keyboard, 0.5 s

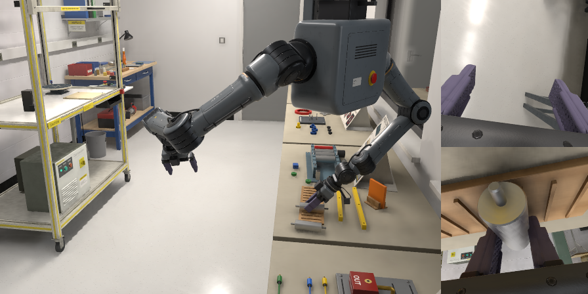R 362 786 1609, -63 76 14, -21 0 -98, 35. L -153 615 1595, 22 85 48, 97 -16 -15, 94. Base. Camera 1657, 0 31 95, 100 0 0

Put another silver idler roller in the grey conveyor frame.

R> d6 r66 w16 i1 x10
